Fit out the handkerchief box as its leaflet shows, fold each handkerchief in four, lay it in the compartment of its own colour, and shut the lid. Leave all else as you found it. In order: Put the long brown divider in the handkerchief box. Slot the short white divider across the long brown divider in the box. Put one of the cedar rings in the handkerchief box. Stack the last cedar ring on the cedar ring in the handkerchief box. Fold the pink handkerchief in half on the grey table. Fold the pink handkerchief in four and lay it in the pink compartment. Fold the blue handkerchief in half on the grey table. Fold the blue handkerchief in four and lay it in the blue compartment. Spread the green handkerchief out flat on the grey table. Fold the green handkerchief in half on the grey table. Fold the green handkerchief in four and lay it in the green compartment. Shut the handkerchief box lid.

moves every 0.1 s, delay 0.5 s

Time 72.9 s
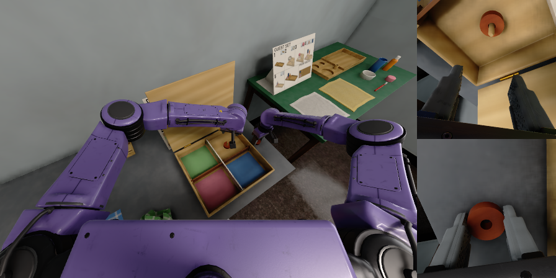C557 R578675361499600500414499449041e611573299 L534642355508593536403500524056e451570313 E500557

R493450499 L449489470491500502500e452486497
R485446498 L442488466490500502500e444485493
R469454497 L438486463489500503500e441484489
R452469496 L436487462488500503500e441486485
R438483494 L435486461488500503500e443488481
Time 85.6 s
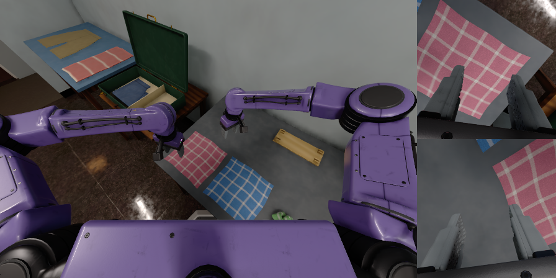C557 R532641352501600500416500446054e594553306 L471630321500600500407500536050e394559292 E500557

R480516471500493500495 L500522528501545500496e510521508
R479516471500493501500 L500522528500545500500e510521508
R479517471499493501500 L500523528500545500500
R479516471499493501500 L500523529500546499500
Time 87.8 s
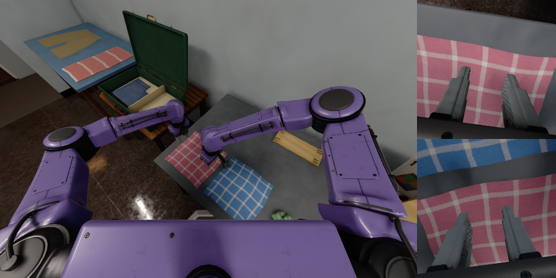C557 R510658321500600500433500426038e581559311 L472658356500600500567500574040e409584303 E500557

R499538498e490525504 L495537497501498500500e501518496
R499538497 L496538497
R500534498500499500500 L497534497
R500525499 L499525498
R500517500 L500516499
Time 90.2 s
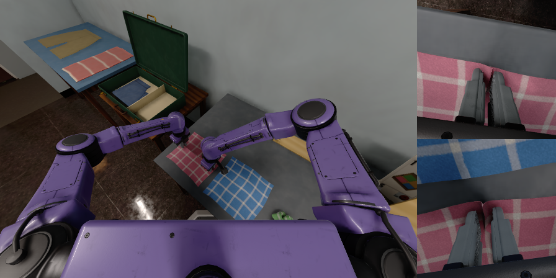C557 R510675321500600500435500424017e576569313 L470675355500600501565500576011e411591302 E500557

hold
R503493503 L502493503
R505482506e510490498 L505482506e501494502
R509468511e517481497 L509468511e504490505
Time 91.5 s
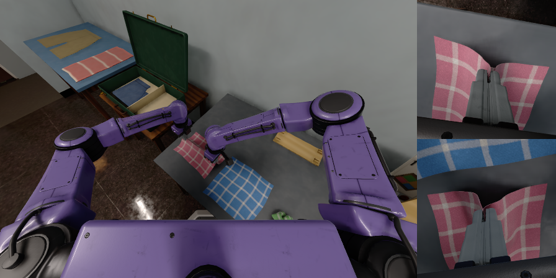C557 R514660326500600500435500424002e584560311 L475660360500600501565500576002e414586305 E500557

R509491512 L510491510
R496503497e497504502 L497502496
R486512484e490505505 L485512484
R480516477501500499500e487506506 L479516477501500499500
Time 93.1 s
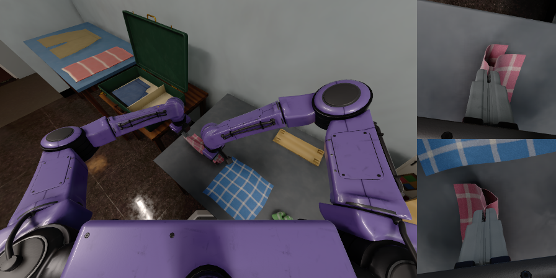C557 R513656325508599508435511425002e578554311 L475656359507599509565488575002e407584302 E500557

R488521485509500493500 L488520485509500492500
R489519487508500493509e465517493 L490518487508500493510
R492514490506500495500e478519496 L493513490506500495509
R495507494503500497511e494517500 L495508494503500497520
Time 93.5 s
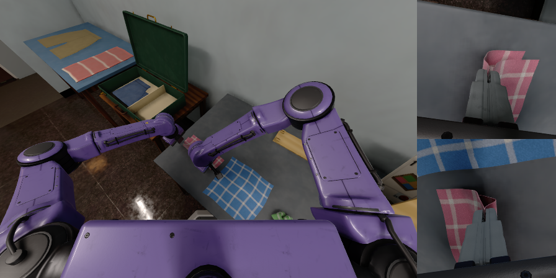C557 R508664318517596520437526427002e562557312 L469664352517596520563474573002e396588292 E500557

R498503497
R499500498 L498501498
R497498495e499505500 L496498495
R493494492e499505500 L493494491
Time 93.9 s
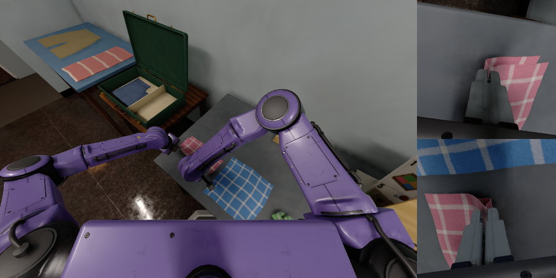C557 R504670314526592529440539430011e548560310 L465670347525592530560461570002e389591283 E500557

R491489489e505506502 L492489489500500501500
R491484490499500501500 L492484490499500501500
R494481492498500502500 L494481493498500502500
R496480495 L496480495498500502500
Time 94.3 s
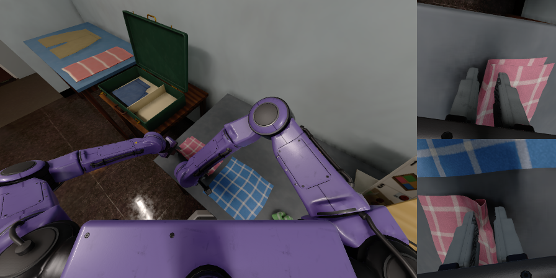C557 R502672312528591532441542431022e546564309 L464672346528590532559457569022e387591280 E500557

R498485497498500502500 L498485497498500502500
R499491499 L499491498
hold
hold
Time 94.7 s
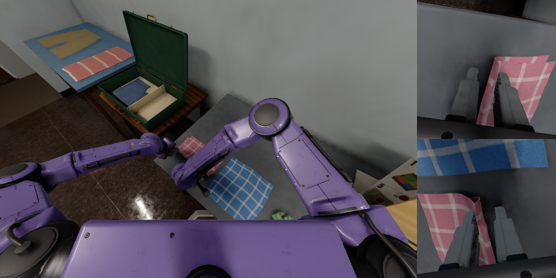C557 R500670309528591531441542431022e547566310 L462669343527591532559458569022e385589277 E500557

hold
R500490500497500502500 L500491500498500502500
R501481502495500505505 L499482500495500504500
R500472507492504508500e535488506 L495468500491500507500
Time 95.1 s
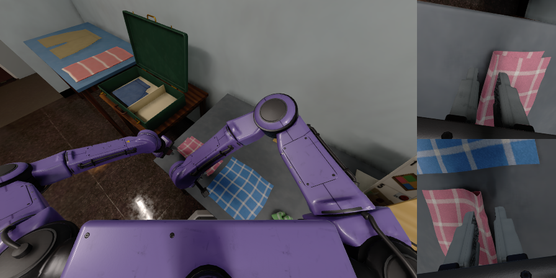C557 R499664308526592530440539430022e548562310 L460664342525592530560460570022e383586277 E500557

R500471512491510510516 L489459500489500509500
R499477517492521510500 L478452498487499510500e499480505
R498485521494532509514 L466450497487498510500e494478497
R496493524495539508500 L455450494488497510500e491478490
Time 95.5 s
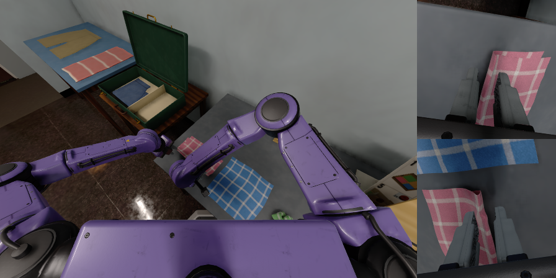C557 R499663308525593528440538430022e549562310 L460663341525592529560462570022e383586277 E500557

R495498526496543507514 L449451493488496509500e489479485
R494501528496544507500 L449454493489496509500e490481485
R494502529497544507507 L453459494490496508500e492485487
R494503531499544507500 L462467496492497507500
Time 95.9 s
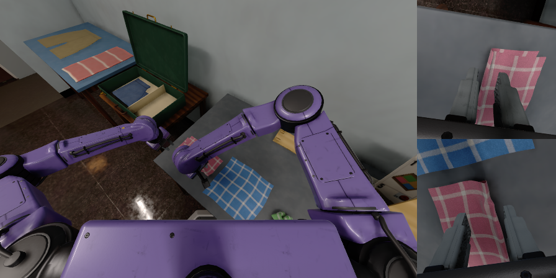C557 R498655312518597517428525435054e559558311 L456651341516597519563475574022e383581279 E500557

R494502531500544507508 L470475497493498505500
R493502532502543507500e501502500 L481484497
R493501532502543507506e501502500
R493502530502541507500e501503500 L496497499499500501500
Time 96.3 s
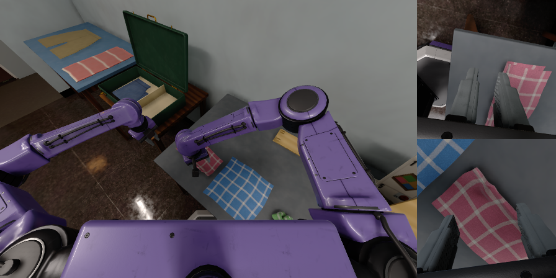C557 R497654320515599505405516473076e562559312 L441636340506600508561490578022e381575276 E500557

R495502529502539507504e500504501
R495502524502532506500e499501500
R496501519502525504500e500502500
R498501511502515502500e499501500
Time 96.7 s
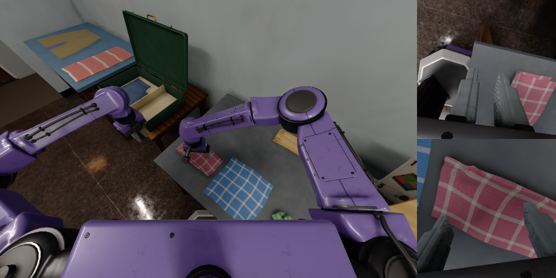C557 R495655329509600499402509520090e562560312 L432628339501600501560499580022e379571273 E500557

R499500506501508501500
hold
hold
hold
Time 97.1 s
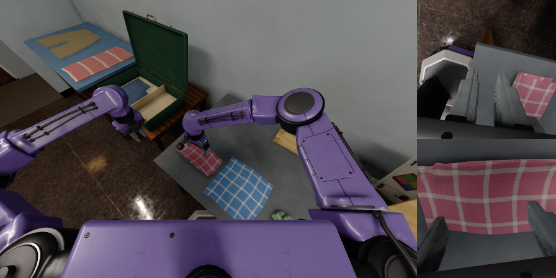C557 R493655338501600499418502557094e562561312 L431628339500600500560500580022e379571273 E500557

R500510500500498500483
R501521499500497500460
R501535499500495500472
R502543499500495500500
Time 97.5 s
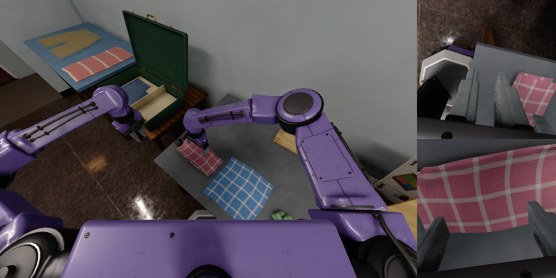C557 R493655340500600500424500565094e562561312 L431628339500600500560500580022e379571273 E500557

R501543500e493529499
R501538500501497501500e493527500
R500528500e497520499
R500518500e499512499
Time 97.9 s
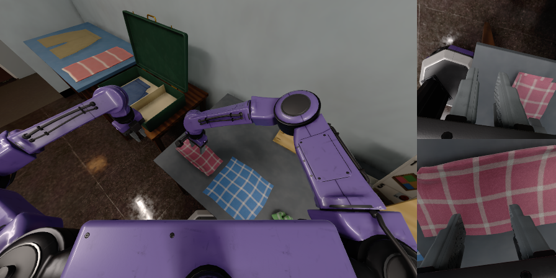C557 R493659340500600500423500564050e561563312 L431628339500600500560500580022e379571273 E500557

R500509500500500500500
R500504500
hold
hold
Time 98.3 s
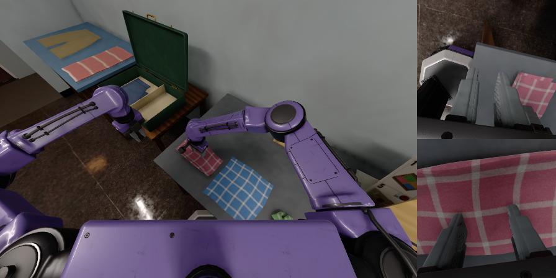C557 R493672340500600500421500561050e559571312 L431628338500600500560500580022e379571273 E500557

hold
R500502499500500500490
R500503499500500500490
R500503499500500500490
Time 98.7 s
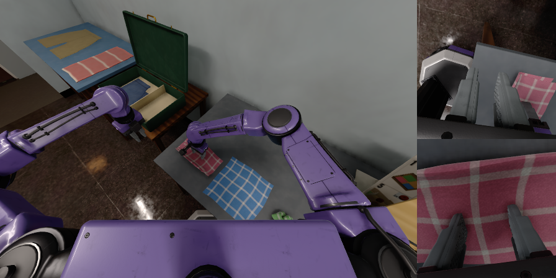C557 R493675341500600500420500560050e558574312 L431628339500600500560500580022e379571273 E500557

R500502499500500500490
R500502500500500500490
R500502500500500500490
R500503499500500500490
R500502500500500500490
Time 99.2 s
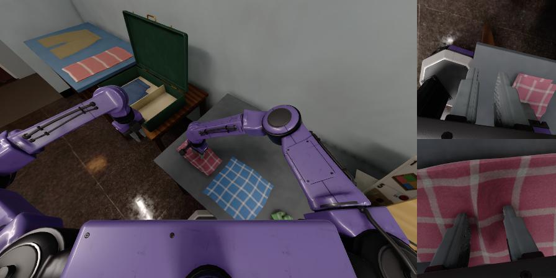C557 R493675340500600500420500560041e558574312 L431628339500600501560500580022e379571273 E500557

R501502500500500500491
R501503500500500500494
R500503499500500500495
R500502499500500500495
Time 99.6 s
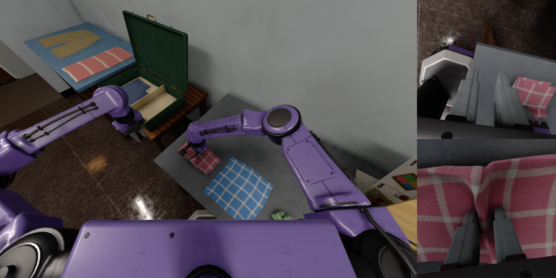C557 R493675340500600500420500560018e558574312 L431628339500600500560500580022e379571273 E500557

R500502499500500500495
hold
hold
R500493500
R500483500
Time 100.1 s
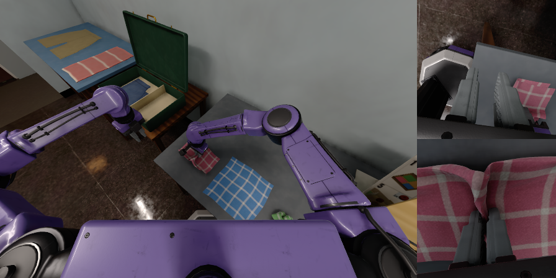C557 R493675340500600500420500560009e558574312 L431628339500600501560500580022e379571273 E500557

R500469500e509480501
R500458500499501500500e510474501
R501452500e513471500
R501448500e512469499
R501446500e510468498
R500442500e511466496
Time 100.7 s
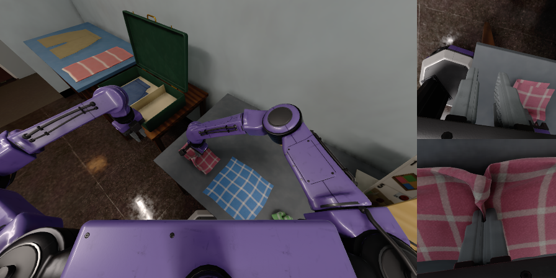C557 R493673340500600500420500560003e558572312 L431628339500600500560500580022e379571273 E500557

R500440500e510467495
R500441500e510469494
R500449499
R500460500
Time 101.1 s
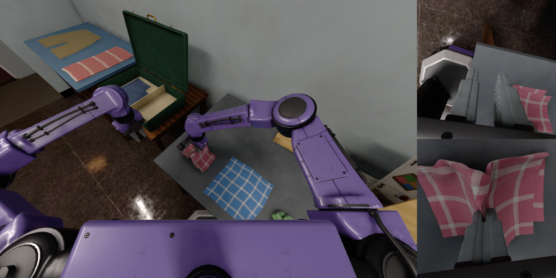C557 R493660340500600500421500561003e561564313 L431628339500600500560500580022e379571273 E500557

R500475500
R500487500
hold
hold
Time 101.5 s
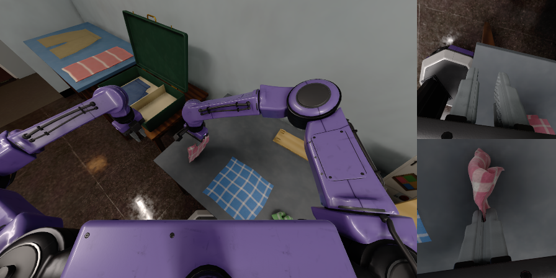C557 R493642340500600500421500561003e565553311 L431628339500600500560500580022e379571273 E500557

hold
hold
hold
hold
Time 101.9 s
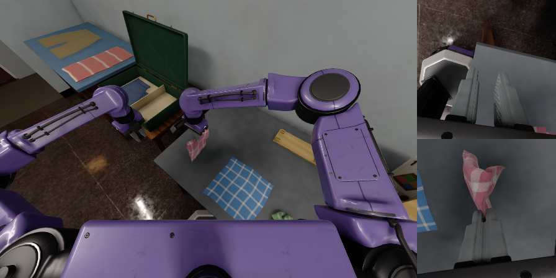C557 R493631340500600500421500561003e566548310 L431628339500600500560500580022e379571273 E500557

B493500502
B480500504
B464500508
B452500510
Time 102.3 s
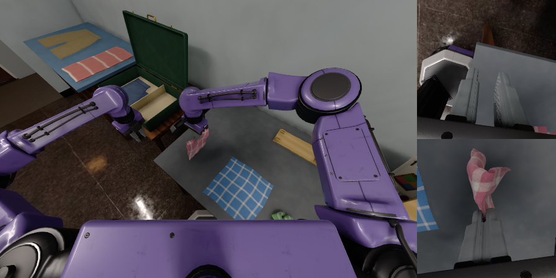C557 R493631340500600500421500561003e566548310 L431628339500600500560500580022e379571273 E500557

B442499513
B435499515
B432499515
B434499513
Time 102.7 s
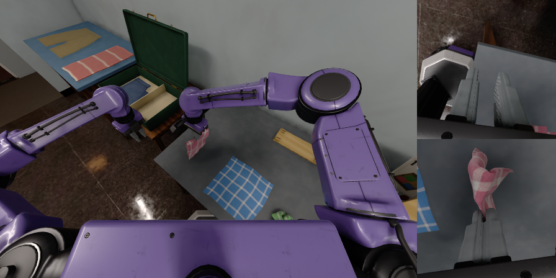C557 R493632339500600499421501561003e566547307 L431628338500600500560500580022e379571271 E500557

B440499512
B448499511
B460500507
B474500505
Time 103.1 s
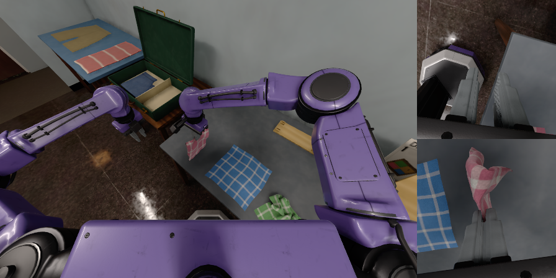C557 R493631340500600500421500561003e566548310 L431628339500600500560500580022e379571273 E500557

B489500500
B497500492
B500500476
R501501502 L502501502 B498500459
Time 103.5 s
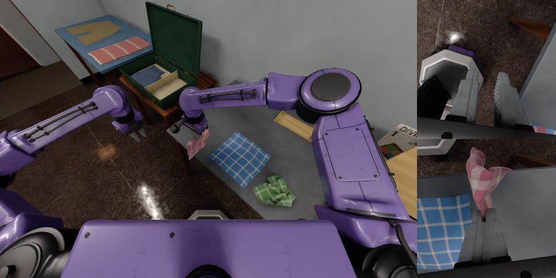C557 R493631341500600500421500561003e566548311 L431627339500600501560499580022e379571274 E500557

R503499499 B497500444
L504498499 B495500433
B495500425
B495500422
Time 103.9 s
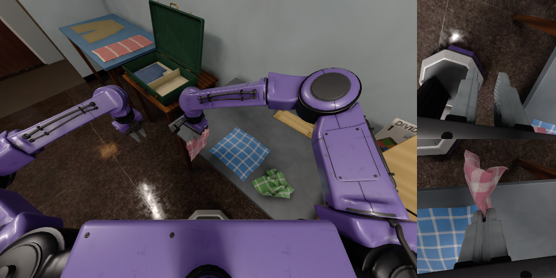C557 R493631340500600500421500561003e566548310 L432628339500600501560499580022e379571273 E500557

B495500423
R500500500 L500500500 B495500428
B496500437
B497500449
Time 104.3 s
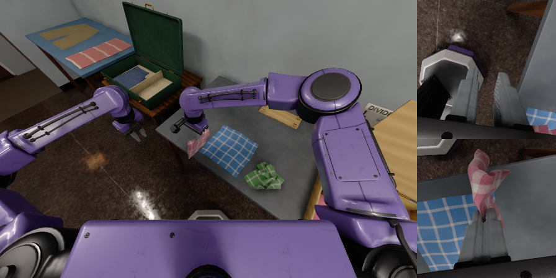C557 R494631340500600500421500561003e566548310 L432628339500600501560500580022e379571273 E500557

L499500499 B498500465
R498500500 B498500481
L497500499
R497500499
